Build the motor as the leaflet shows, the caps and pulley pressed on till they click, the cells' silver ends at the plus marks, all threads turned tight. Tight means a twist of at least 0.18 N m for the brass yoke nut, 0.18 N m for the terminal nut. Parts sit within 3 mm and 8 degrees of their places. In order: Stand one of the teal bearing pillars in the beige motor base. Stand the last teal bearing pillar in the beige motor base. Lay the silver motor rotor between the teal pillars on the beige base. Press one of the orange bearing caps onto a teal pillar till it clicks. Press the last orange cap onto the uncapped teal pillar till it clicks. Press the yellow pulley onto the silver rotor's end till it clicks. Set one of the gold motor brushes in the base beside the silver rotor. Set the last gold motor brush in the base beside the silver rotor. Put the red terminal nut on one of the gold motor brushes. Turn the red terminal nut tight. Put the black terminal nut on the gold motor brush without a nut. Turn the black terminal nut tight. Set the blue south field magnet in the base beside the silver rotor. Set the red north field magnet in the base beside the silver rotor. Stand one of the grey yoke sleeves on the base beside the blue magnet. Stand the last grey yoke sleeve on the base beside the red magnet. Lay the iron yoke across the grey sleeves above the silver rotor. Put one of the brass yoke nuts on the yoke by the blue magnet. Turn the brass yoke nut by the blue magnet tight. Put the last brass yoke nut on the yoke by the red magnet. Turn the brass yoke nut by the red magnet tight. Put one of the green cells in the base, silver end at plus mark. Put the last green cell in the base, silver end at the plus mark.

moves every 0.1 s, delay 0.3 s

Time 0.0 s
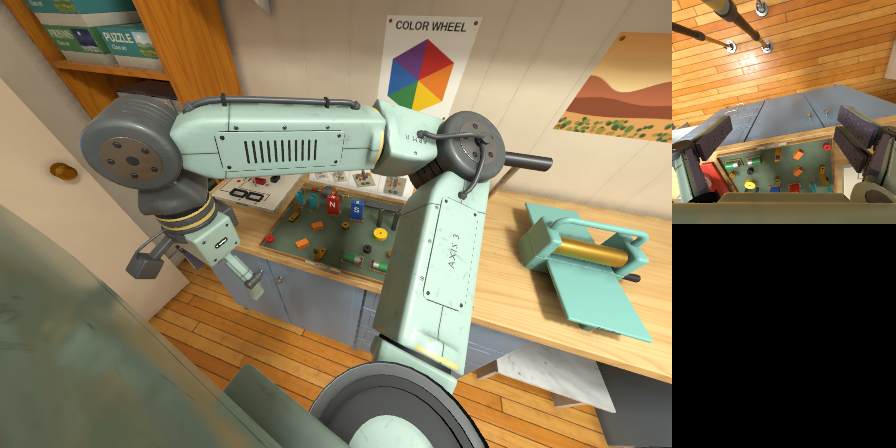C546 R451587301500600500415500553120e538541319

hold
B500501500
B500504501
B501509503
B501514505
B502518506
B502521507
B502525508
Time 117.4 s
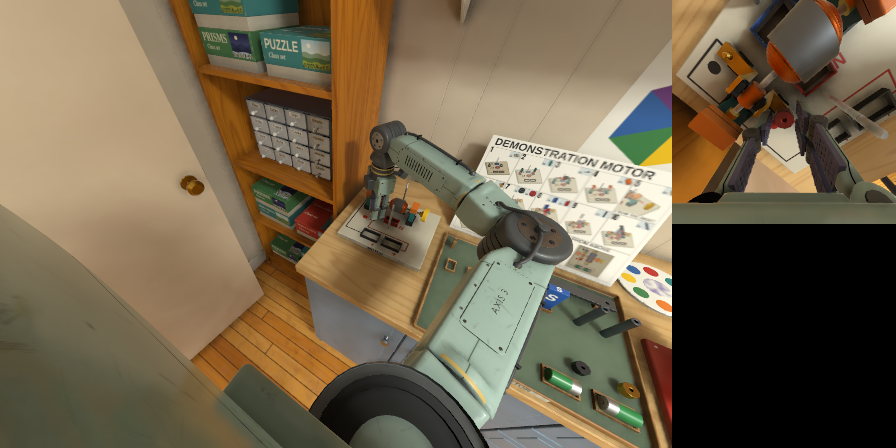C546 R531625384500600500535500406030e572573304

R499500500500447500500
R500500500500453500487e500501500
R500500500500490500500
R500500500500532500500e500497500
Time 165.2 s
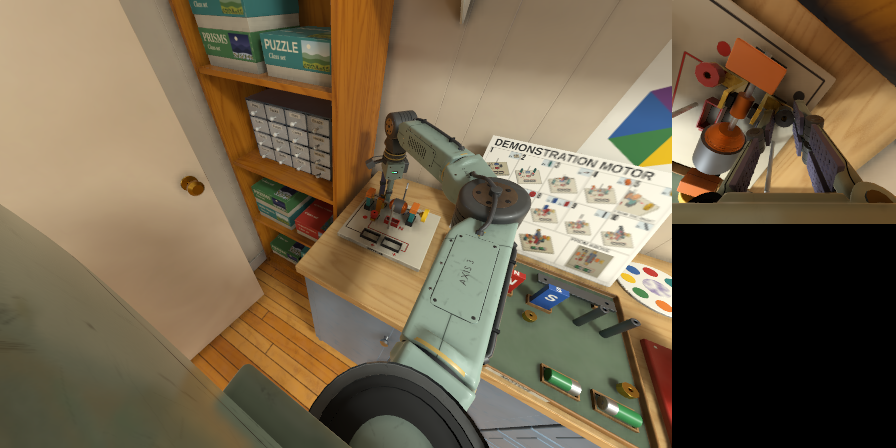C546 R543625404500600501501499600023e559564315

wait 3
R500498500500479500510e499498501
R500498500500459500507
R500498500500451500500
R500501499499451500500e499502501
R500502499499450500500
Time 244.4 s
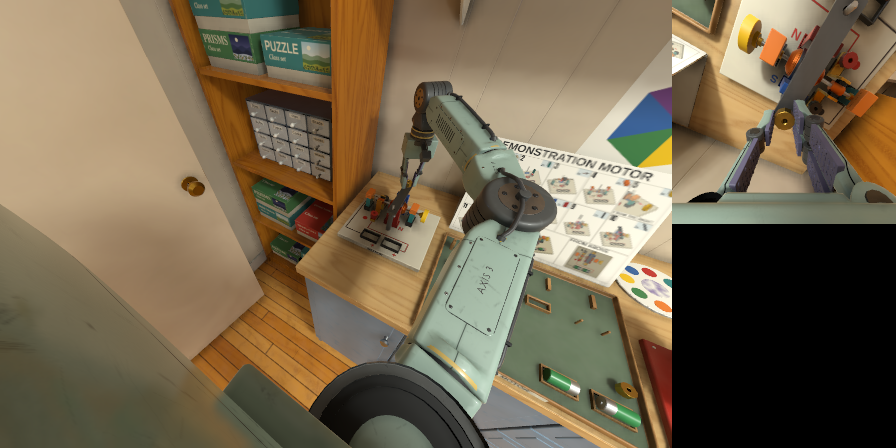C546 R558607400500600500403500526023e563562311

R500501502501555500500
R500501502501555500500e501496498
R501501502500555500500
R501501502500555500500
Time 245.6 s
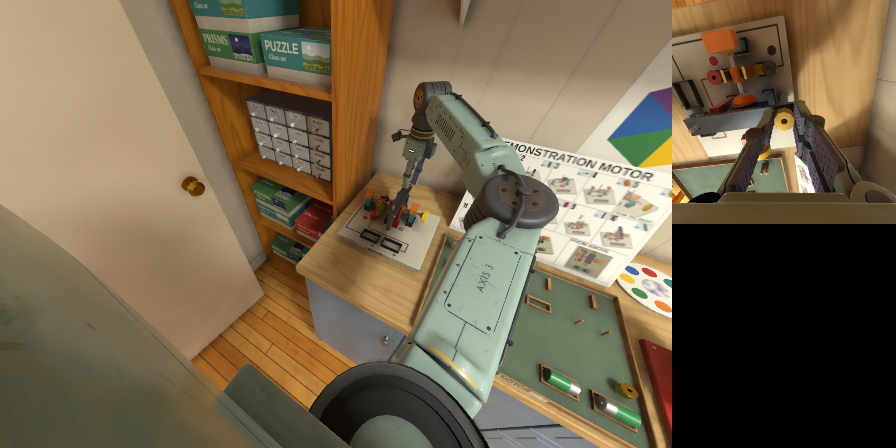C546 R558608400500600500560500580030e563561311

R499501500500444500500e500501501
R500500500500445500500
R500499500500445500500
R500500500500445500500e500500500
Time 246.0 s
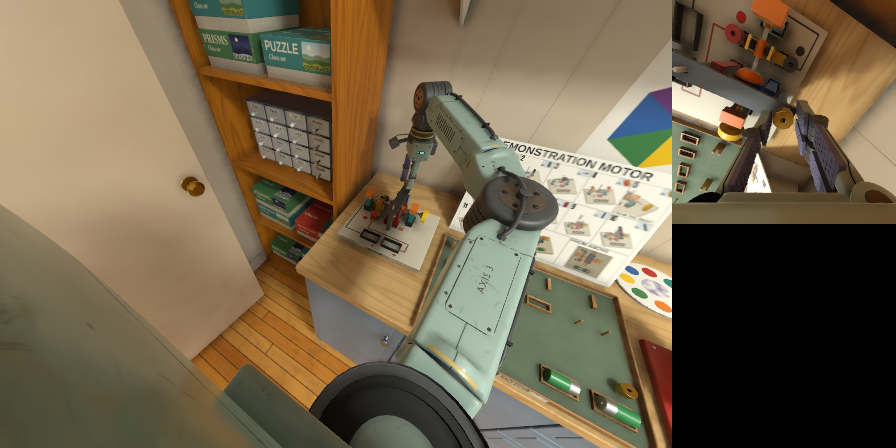C546 R558608400500600500490500600030e563561311

R500500500500445500500
R500499500500444500500
R500500500500445500500e499500502
R500501500500445500500
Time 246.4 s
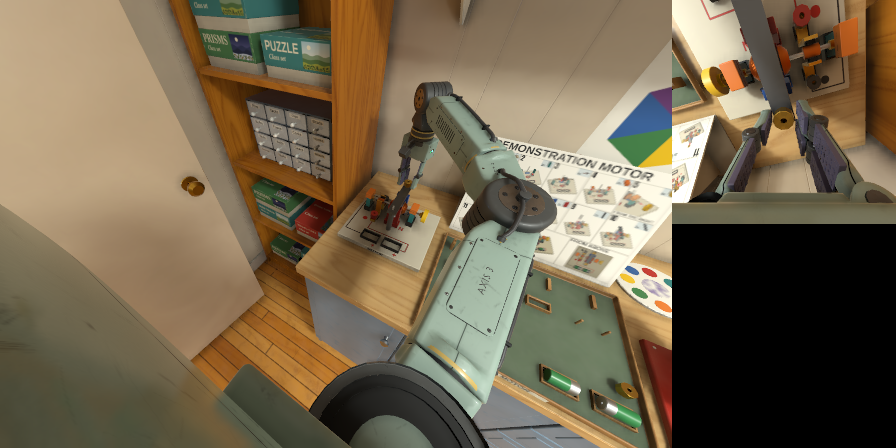C546 R558607400500600500414500551030e563562311

R500500500500445500500
R500500500500445500500e499501501
R500500500500444500500
R501500500500444500500
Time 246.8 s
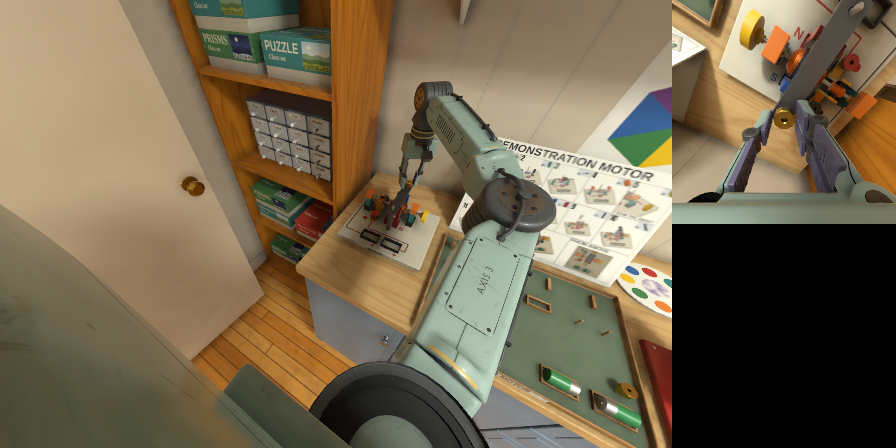C546 R558607400499600500404499471030e563563311

R500500500500446500500e500499499
R500501500500444500500
R500500500501444500500
R500500500501445500500e502500499
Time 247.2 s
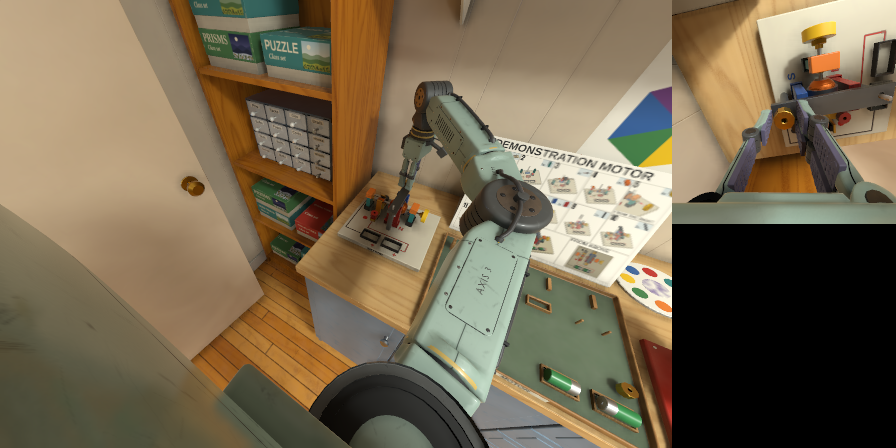C546 R558607400500600499457499410030e563563311

R500500500500445500500
R500500500500445500500
R500501500500446500500e500500500
R500500500500455500500
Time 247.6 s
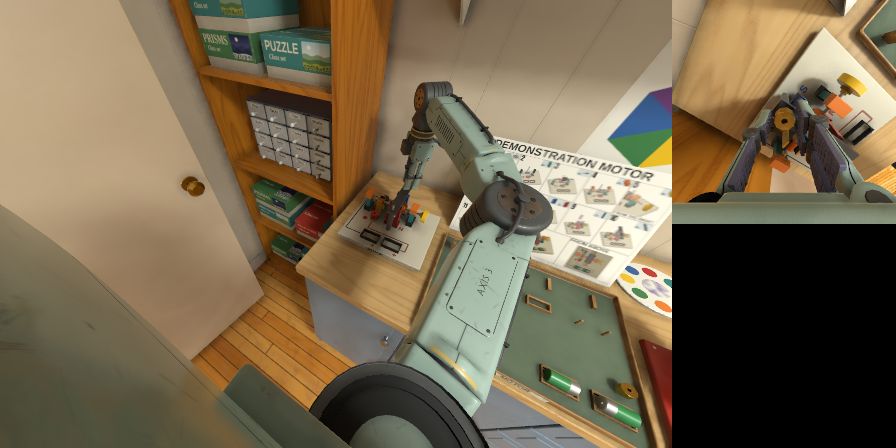C546 R558607400500600500528500404030e563563311

R500499500500468500487
R500500500500494500500
R500500500500521500500
R501500500500540500500e500496500
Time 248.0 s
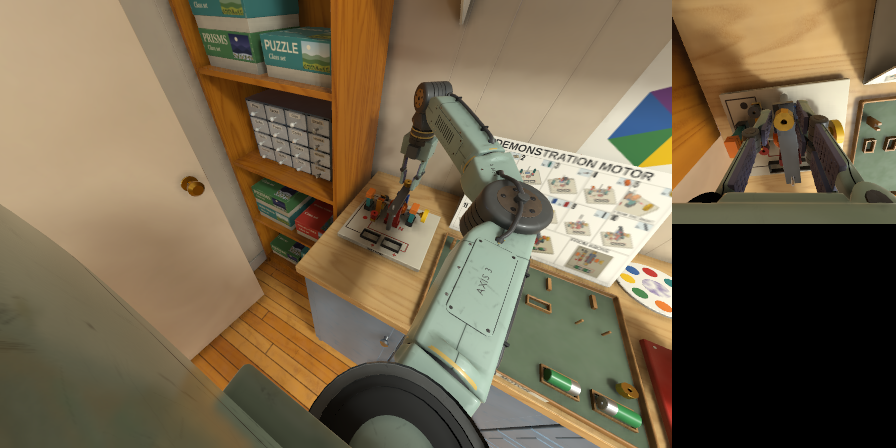C546 R558607400500600500585500447030e563564312

R500500500500551500500
R501500500500555499500
R500500500500556500492
R500500500500555500500e500498500
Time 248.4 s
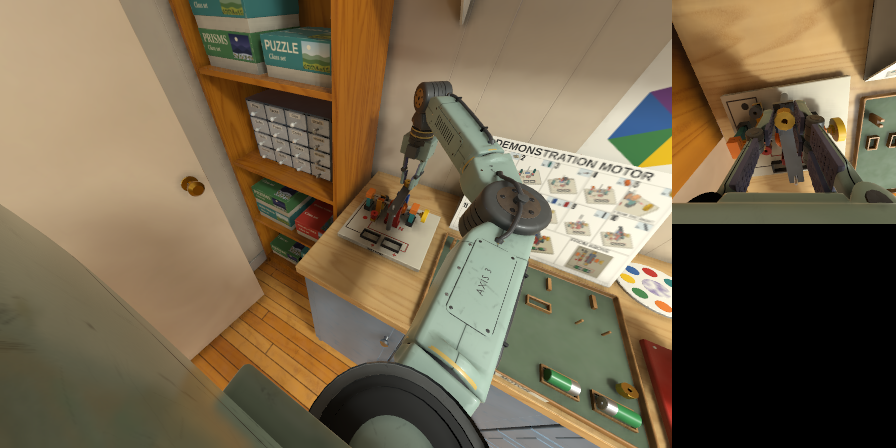C546 R558607400500600500561500421024e563563311

R500500500500556500500
R500500500500554500500
R500500500500556500500e500497499
R500499500500556500500
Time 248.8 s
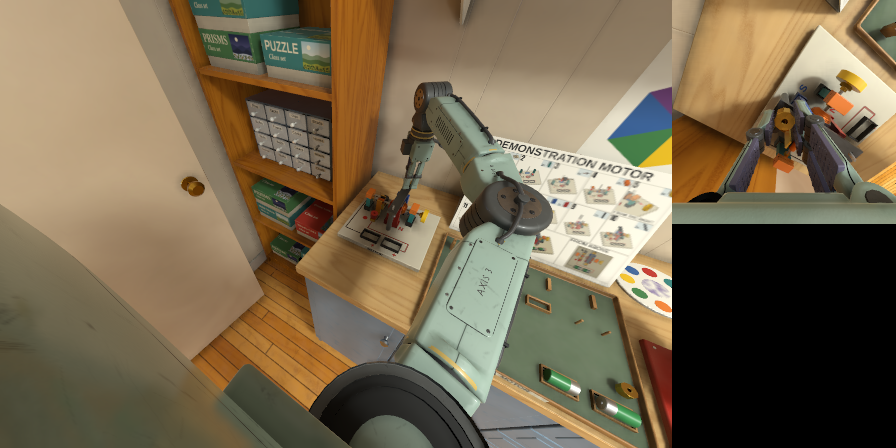C546 R558608400500600500473500404023e563563311

R500499500500556500500
R500499501500554500500e499498500
R499499501500555500500
R499499501500555500500
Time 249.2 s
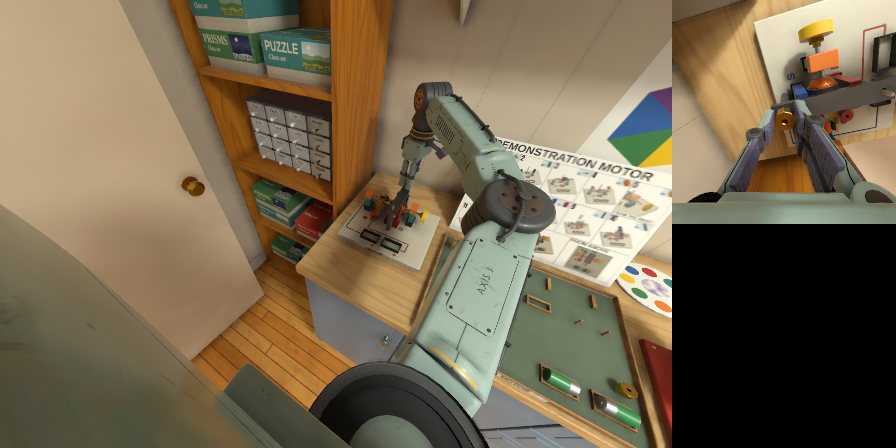C546 R558608400500600500415500447023e563563311

R500499501500556500500e499497500
R500499501501555500500
R500499501501555500500
R500499502501556500500e500497500
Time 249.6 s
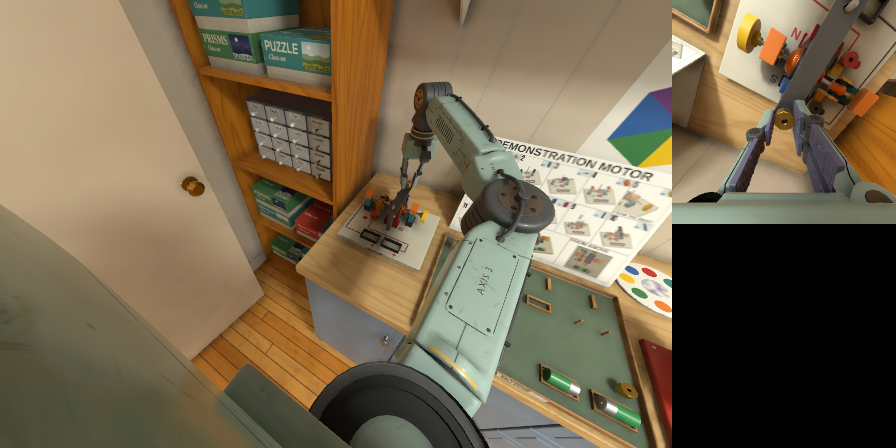C546 R558608400500600499407500537023e563562311

R500499502500555500500
R500499502500555500500e498495500
R500499502500556499500
R500499502500556499500
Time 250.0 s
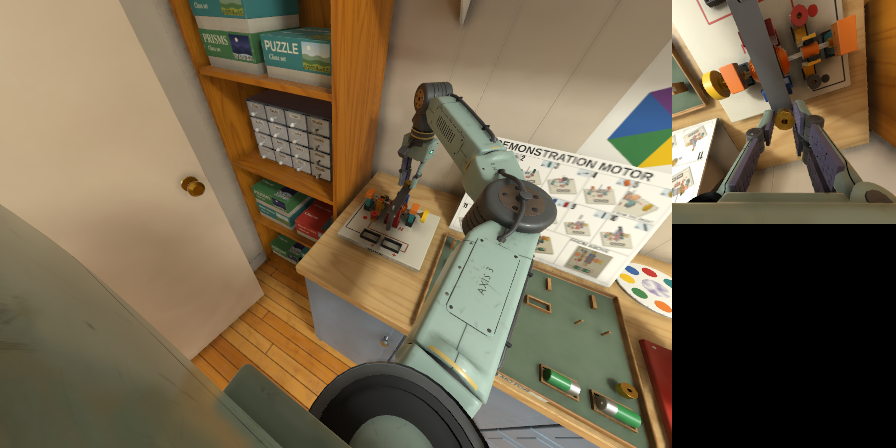C546 R558608400499600500464500593023e563562311

R501499502501554499500e500497500
R501499502501547500500
R501499501501535500500
R501499501501520499500
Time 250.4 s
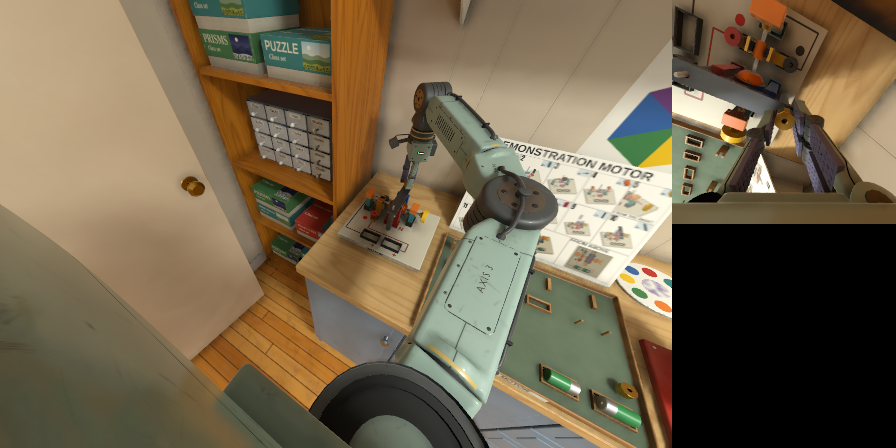C546 R558608400500600499535501594023e563561311

hold
hold
hold
R501499501500486500510
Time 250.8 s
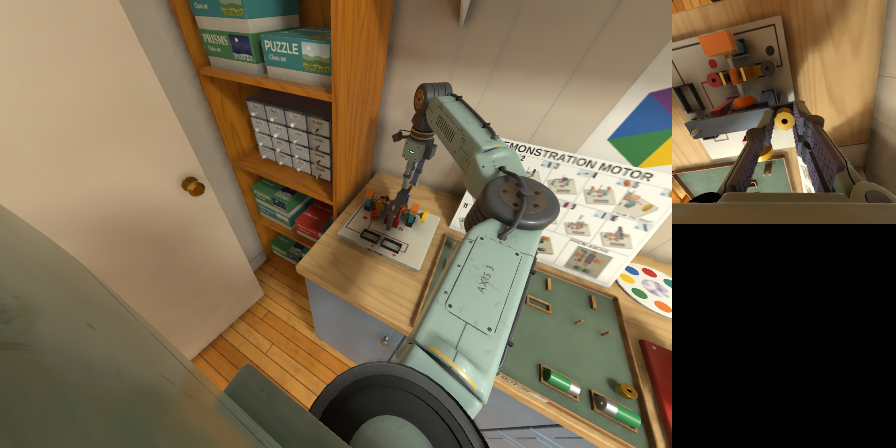C546 R558608400500600500571500570023e563561311

R501499501501471500507e500497500
R501500501501458499500
R500500500500449499500
R499500500500445500500
